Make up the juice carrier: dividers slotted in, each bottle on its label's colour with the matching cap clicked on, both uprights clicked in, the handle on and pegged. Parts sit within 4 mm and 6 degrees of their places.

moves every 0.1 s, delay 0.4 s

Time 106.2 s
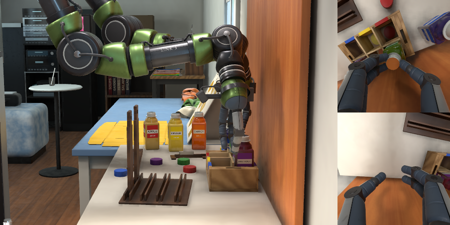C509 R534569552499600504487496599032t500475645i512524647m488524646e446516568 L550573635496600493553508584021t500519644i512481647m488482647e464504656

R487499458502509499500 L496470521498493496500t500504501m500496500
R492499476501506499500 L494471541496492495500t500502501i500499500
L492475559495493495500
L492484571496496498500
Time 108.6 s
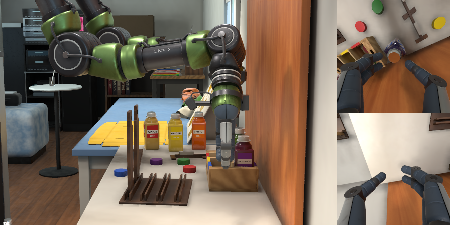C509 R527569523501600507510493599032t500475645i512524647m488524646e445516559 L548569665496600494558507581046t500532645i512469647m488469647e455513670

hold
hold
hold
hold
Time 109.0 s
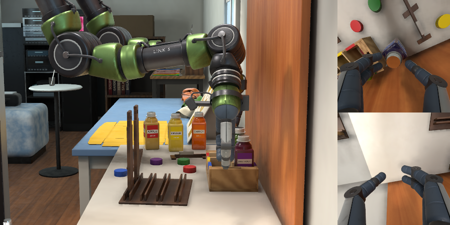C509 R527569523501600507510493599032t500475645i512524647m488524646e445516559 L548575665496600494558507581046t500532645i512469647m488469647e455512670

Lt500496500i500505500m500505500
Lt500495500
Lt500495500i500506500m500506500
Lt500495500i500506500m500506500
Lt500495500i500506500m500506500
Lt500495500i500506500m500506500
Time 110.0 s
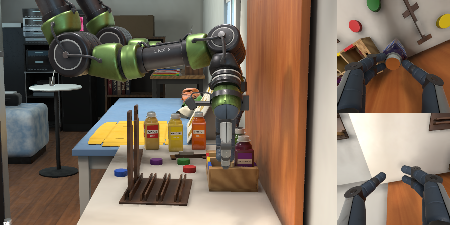C509 R527569523501600507510493599032t500475645i512524647m488524646e445516559 L548575665496600494558507581030t500524645i512477647m488478647e455512670

Lt500493498m500504498
L499498501
L499496500
L499489500i500506499m500505499
L498479500t500495499i500506498
L494463497500496500500
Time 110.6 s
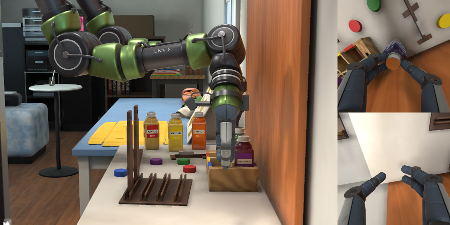C509 R527569523501600507510493599032t500475645i512524647m488524646e445516559 L548575665496600494558507581024t500522645i512479647m488481647e455512670

L487450493500494501500t500493498i500507498m500506498
L478441484500494501500t500492498
L471440474500498502500t500491498i500507498m500507498
L467445461501503501500t500490497i500508497m500508497
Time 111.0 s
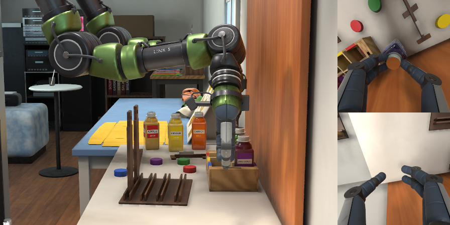C509 R528569523501600507510493599032t500475645i512524647m488524646e445516559 L548571665496600494558507581023t500522645i512481647m488482647e455513670

L467452450501509502500t500489496i500509497m500509497
L470461440501513501500
L476467433501515501500t500488496i500511497m500511497
L483474428501515501500
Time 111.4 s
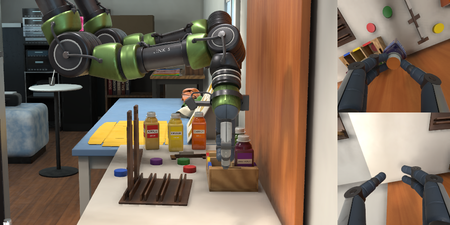C509 R527569523501600507510493599032t500475645i512524647m488524646e445516559 L541553659495600494555507584022t500521645i512481647m488482647e451514668

L489480425501515501500t500487496i500512496m500512496
L494486424500513501500t500485495i500513495m500513495
L499490425500511500500
L504495432t500484494i500514495m500514494
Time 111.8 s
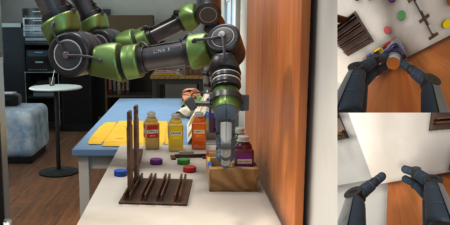C509 R527569523501600507510493599032t500475645i512524647m488524646e445516559 L533543639494600497566506575021t500520645i512481647m488482647e450514661

L506500442498503499500
L505510461497499499500t500482493i500515494m500516494
L503521478497496498500
L501531492t500481492i500517494m500517493
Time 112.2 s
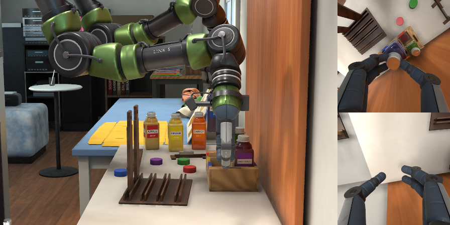C509 R528569523501600507510493599032t500475645i512524647m488524646e445516559 L533540616493600498575506566020t500520645i512482647m488483647e454509650

L500536498
L499532501t500480491i500518493m500518492
L499524501
L499514501t500479491i500519492m500519492
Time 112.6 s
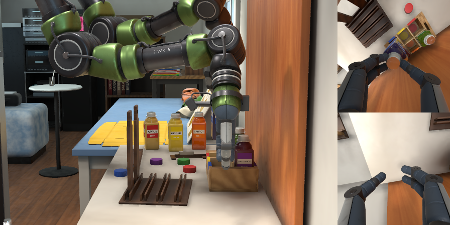C509 R528569523501600507510493599032t500475645i512524647m488524646e445516559 L534545606494600496573507568020t500519645i512482647m488483647e455506646

hold
hold
hold
hold
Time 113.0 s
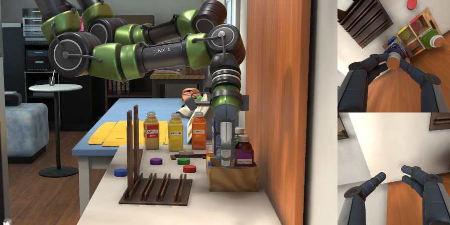C509 R527569523501600507510493599032t500475645i512524647m488524646e445516559 L535554606495600496573507568019t500519644i512482647m488483647e454507646

hold
hold
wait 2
L499497502
hold
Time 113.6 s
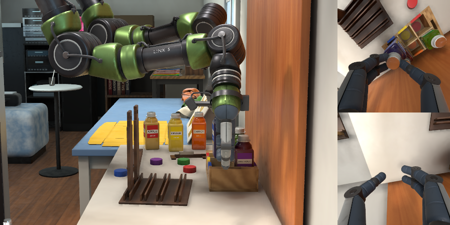C509 R528569523501600507510493599032t500475645i512524647m488524646e445516559 L535555606495600496573507568019t500519644i512482647m488483647e454507647

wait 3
L498500500499499500500
L498501500498498501500
L498503500497498501500
L498504501t500480492m500520491
L498504501
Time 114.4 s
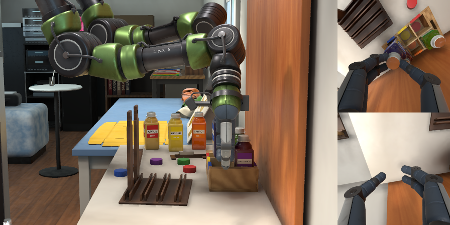C509 R528569523501600507510493599032t500475645i512524647m488524646e445516559 L535554606495600496573507568019t500519644i512482647m488483647e454507647

L498504501
L499503501
L499502501
L500502502
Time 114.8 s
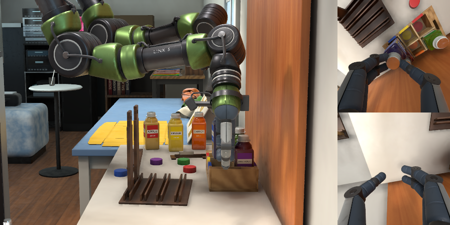C509 R528569523501600507510493599032t500475645i512524647m488524646e445516559 L534556606494600493571509569019t500519644i512482647m488483647e454507647

L501502503
L502503504
L502503504
L501504503
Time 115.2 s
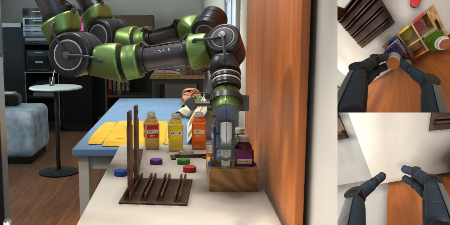C509 R527569523501600507510493599032t500475645i512524647m488524646e445516559 L534557606494600493571509569019t500519644i512482647m488483647e454507647

L500504502
L499505501
L498505500
L498506500
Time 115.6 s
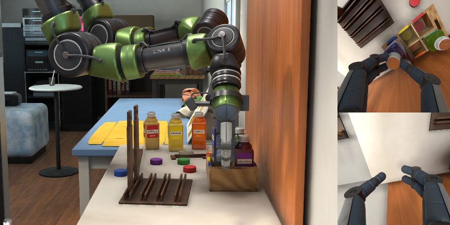C509 R528569523501600507510493599032t500475645i512524647m488524646e445516559 L535559606494600493571509569019t500519644i512482647m488483647e455507648

L497506500
L498505500
L498505500
L499505500
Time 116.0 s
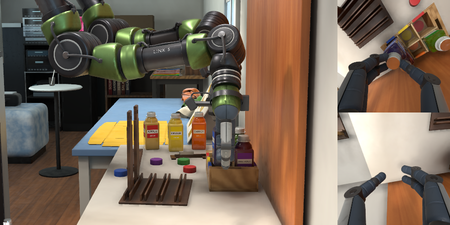C509 R527569523501600507510493599032t500475645i512524647m488524646e445516559 L535561606494600493571509569019t500519644i512482647m488483647e455507648

L499506501
L499506501
L499505501
L498505501
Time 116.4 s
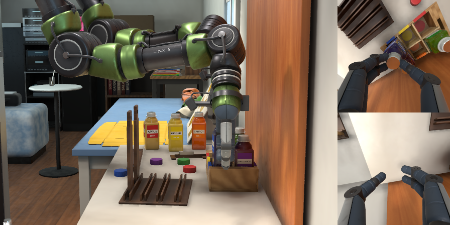C509 R528569523501600507510493599032t500475645i512524647m488524646e445516559 L535563606494600493571509569019t500519644i512482647m488483647e454507647

L498505501
L498506501
L499506501
L499506501
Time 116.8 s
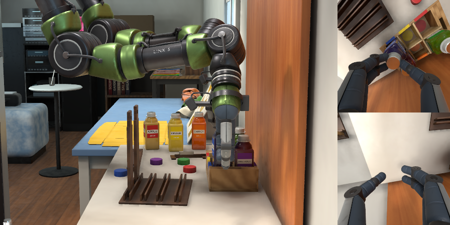C509 R528569523501600507510493599032t500475645i512524647m488524646e445516559 L535565606494600493571509570019t500519644i512482647m488483647e454507647

L499505501
L499505501
L499505501
L499505501
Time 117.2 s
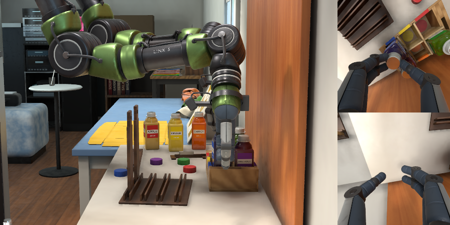C509 R527569523501600507510493599032t500475645i512524647m488524646e445516559 L535567606494600493571509569019t500519644i512482647m488483647e454507647

L499506501
L499506501
L499506501
L499505501
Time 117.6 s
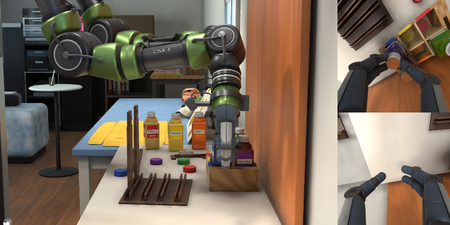C509 R528569523501600507510493599032t500475645i512524647m488524646e445516559 L535570606494600493571509569019t500519644i512482647m488483647e454507647

L499505501
L499504501
hold
hold
